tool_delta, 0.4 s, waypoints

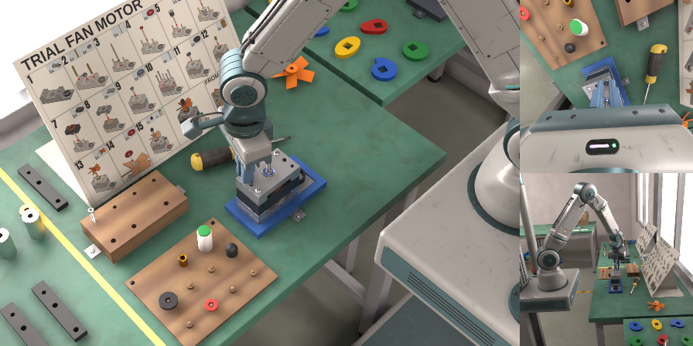R -21 1006 796, 0 100 -1, -43 1 90, 9. Base. Camera 1117, 0 78 62, 100 0 0

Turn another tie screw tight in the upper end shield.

R503502501500501609491 B500500500
